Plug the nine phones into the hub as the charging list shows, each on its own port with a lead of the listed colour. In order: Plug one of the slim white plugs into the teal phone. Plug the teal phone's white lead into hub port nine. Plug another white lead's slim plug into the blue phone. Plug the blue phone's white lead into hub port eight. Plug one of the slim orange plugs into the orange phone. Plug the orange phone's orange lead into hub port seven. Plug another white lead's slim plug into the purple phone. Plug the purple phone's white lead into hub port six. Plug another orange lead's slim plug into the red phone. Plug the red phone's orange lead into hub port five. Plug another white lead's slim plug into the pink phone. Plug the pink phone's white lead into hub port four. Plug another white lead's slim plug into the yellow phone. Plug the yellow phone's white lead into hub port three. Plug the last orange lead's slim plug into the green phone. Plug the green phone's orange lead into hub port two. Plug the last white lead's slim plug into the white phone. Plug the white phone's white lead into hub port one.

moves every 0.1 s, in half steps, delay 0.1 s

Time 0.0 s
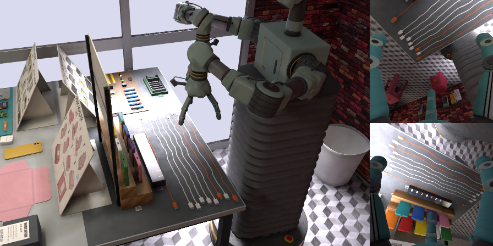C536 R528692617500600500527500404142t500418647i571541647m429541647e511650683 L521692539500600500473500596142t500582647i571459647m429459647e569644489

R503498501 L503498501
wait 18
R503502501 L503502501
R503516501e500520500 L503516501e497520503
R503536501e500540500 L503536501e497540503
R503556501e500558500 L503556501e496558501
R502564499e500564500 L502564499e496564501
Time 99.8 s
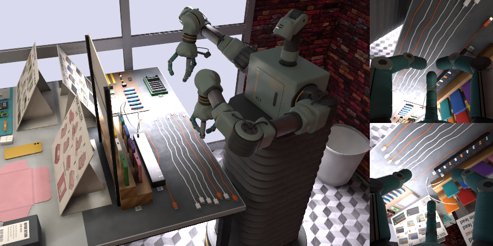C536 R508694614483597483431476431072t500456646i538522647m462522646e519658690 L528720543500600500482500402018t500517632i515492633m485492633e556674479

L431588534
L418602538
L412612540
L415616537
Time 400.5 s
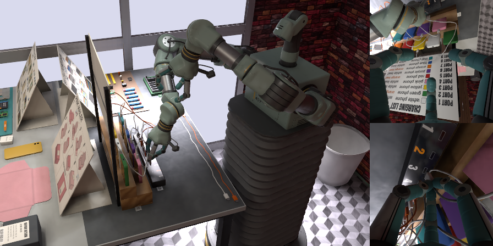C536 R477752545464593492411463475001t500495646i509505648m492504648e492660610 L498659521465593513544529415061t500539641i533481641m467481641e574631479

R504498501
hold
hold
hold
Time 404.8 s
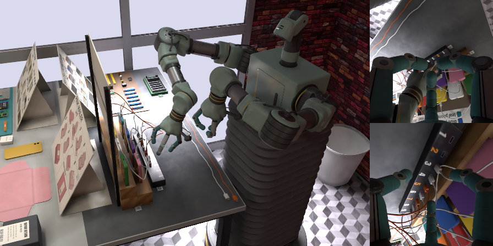C536 R488740551462592487413460471071t500456647i537521647m462522646e493652620 L532711533486599508511510401017t500518632i513492632m486492632e570656467

R500416548504476492500 L544618602492528488500
R498418553504474492500 L544618602490526488500
R497418557506474492500 L543618600490526488500
R494418562506474492500 L541618598491526490500
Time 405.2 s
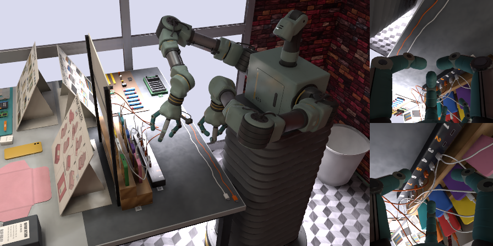C536 R487727559468593485416464459072t500456647i538522647m462522646e496646634 L539730548493600505496504400018t500518632i515492633m486492632e556666480

R494418562506474492500 L532618584493524490500e440574596
R494416561506472492500 L523618566493520492500
R495412552506472492500 L509608541
R494406542506472492500 L498592521
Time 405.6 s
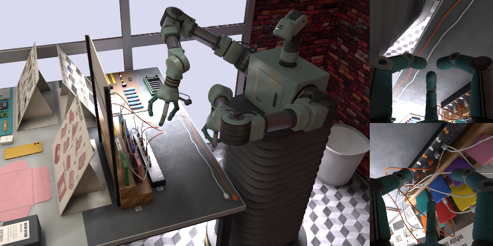C536 R486716568473595483421469448072t500456647i538522647m462522646e499643645 L543747561499600501485501401018t500518632i515492633m486492632e549675492

R497408530506474492500 L494568506500504500500
R498416521504478492500 L493548498
R498434513505484494500 L495526497
R499452509503488497500
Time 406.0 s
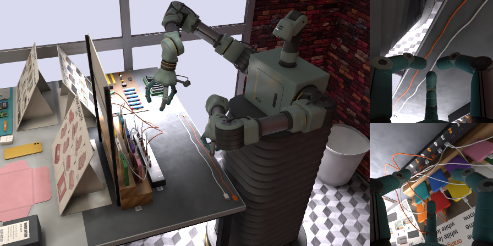C536 R485701574481597482429474435072t500456647i538522647m462522646e504639654 L542760563500600500482500402018t500518632i515492633m486492632e547684496

hold
R503486501
hold
L504498499
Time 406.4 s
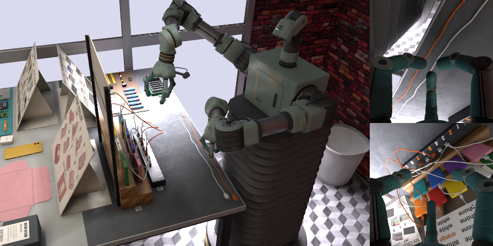C536 R485697575483597483431475432072t500456647i538522647m462522646e505638655 L542761563500600500482500402018t500518632i515492633m486492632e547685496

R504496499
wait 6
L502504499500498500500
L502514499500496500500
L504530499500494500500
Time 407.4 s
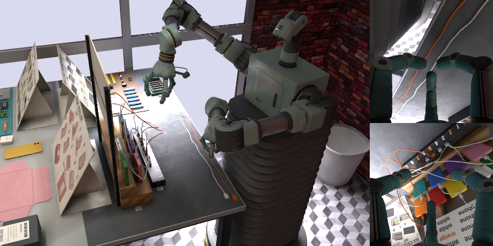C536 R485697575482597483431476432072t500456647i538522647m462522646e505638655 L542761563500600500482500402018t500518632i515492633m486492632e547685496

L504544501500492500500
L504550501500492500500
L504550501
L502542499
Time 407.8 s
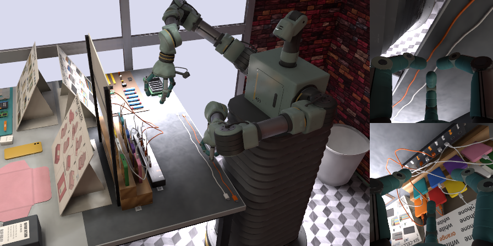C536 R485697575482597483431476432072t500456647i538522647m462522646e505638655 L542769563500600500486500401018t500518632i515492633m486492632e547691496

L502532499
L502518499
hold
hold
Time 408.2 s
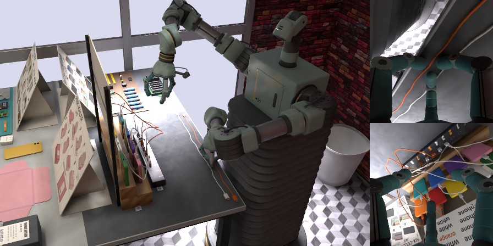C536 R485697575482597483431476432072t500456647i538522647m462522646e505638655 L542774563500600500487500401018t500518632i515492633m486492632e548694496

hold
Lt500495500i496502500m504502500
hold
Lt500495500i496502500m504502500
Lt500496500i496502500m504503500
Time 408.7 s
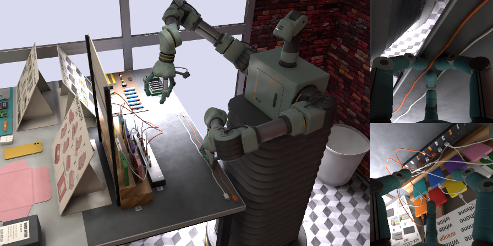C536 R485697575482597483431475432072t500456647i538522647m462522646e505638655 L542774563500600500487500401012t500514632i512493633m488493632e548695496

Lt500496500i496502500m504503500
Lt500496500i496502500m504502500
Lt500496500i496502500m504502500
Lt500496500i496502500m504502500
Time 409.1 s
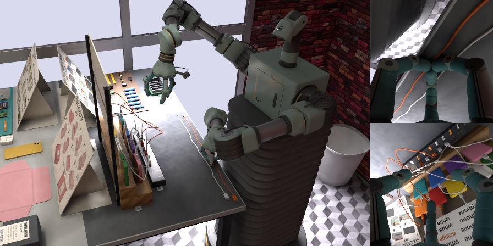C536 R485697575482597483431476432072t500456647i538522647m462522646e505638655 L542774563500600500487500401002t500509632i508495632m492496632e548695496

Lt500495500i496503500m504503500
Lt500500499i495503499m501501499
Lt500497498i496502497m504502497
R503498497 Lt500493495i492505493m509505493
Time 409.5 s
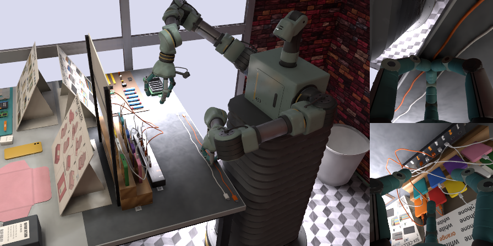C536 R485697575482597483431475432072t500456647i538522647m462522646e505638655 L542773563500600500487500401000t500508634i507496634m493496634e548694496

Lt500490493i488507490m513507490
Lt500490493
R504496499
hold
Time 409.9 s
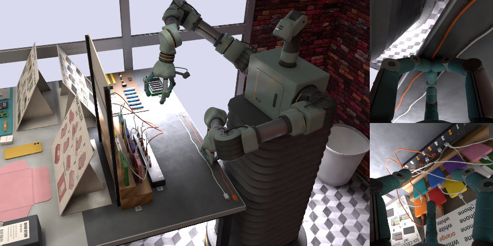C536 R485697575482597483431476432072t500456647i538522647m462522646e505638654 L542774563500600500487500401000t500507633i507496633m493496633e548694496

Li488507490
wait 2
L504492499
Rt500504500i496498500m504498500 L503480497501500502500
Rt500512500i490494500m510494500 L507462487501502504500
Rt500512500i490494500m510494500 L511442476502504506500
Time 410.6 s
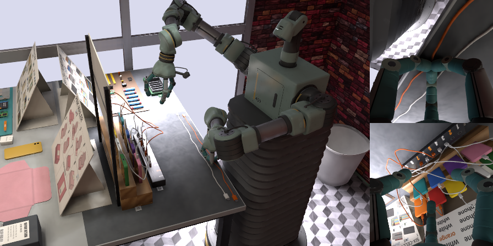C536 R485697575483597483431476432069t500458647i537521647m463521647e505638654 L542772563500600500487500401000t500507633i507496633m493497633e548693496

Rt500512500i489494500m510494500 L520420456503506510500
Rt500512500i489494500m510494500 L525402440504508511500e529418430
Rt500502499i497498499m503499499 L531386425505512515500
Rt500506498i493496497m508496497 L533374419505514515500
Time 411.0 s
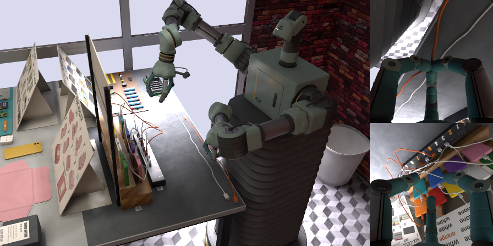C536 R485697575483597483431475432042t500472647i525515647m474515647e505638654 L544762558496600501484501401000t500507633i507496633m493497633e550686489

Rt500501500i499500500m502499500 L536368414505514517500
Rt500504499i496497499m504498499 L536364414503514518500
Rt500506499i493496498m506496498 L534364420503514518500
Rt500499501i501500501m499500501 L531366430503512518500e604402416
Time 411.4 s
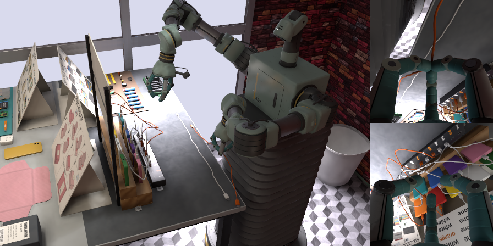C536 R485697575483597483431476432031t500476645i520512645m479512645e505638655 L549739543485599505476502403000t500507633i507496633m493497633e565665470

Rt500501500i498499500m502499500 L525366444505510515500e601408435
Rt500498501i503502502m498501502 L519368459504508513500e595412450
Rt500502500i498499500m501499500 L515368472504508513500
Rt500505499i494497498m505497498 L512368479502508512500
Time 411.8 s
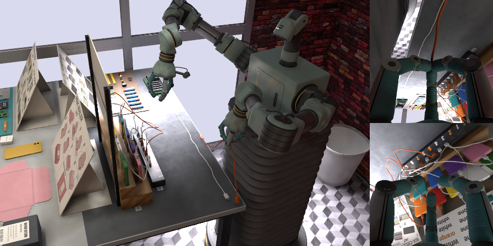C536 R485697574482597483431476432029t500477646i519511646m481511646e504638655 L552719534477597509470501405000t500507633i507496633m493497633e580651460

Rt500501500i499499500m501499500 L509374487502506512500
Rt500498501i503501501m498501501 L506384494501506510500
L503396503502504508500
Ri503502501 L501402510502504508500
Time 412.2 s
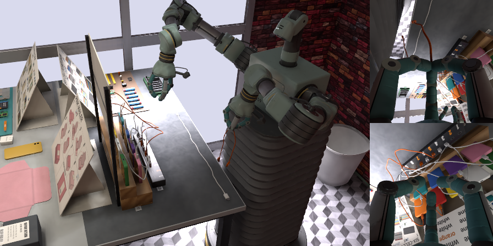C536 R485697575482597483431476432026t500478646i518510646m482510646e504638655 L553699532471595510467500406000t500507633i507496633m493497633e590641459

L496408516502504506500
L492410515500504506500
L481412512500504506500
L468414504500504508500
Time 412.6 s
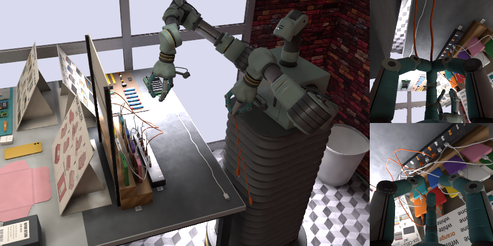C536 R485697574482597483431476432030t500477647i520511646m480511646e504638654 L552686534469594512465500406000t500507633i507496633m493497633e592635461

L450420493502504508500
L434426483502504508500
L425432475502504508500
R504498499 L420436470500504508500
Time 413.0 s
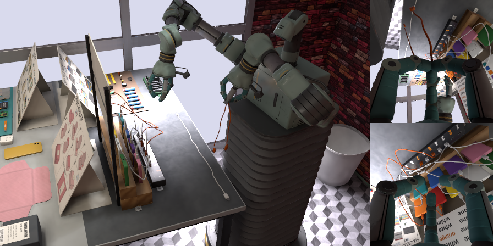C536 R485697575482597483431475432030t500477647i520511646m480511646e504638654 L545674533465593513463499407000t500507633i507496633m493497633e594631463

R509502495 L417440469500502508500
R518506490498500501500 L417440469500502508500
R533516479497502503500 L417440467500502508500
R550528466 L417440467500504508500
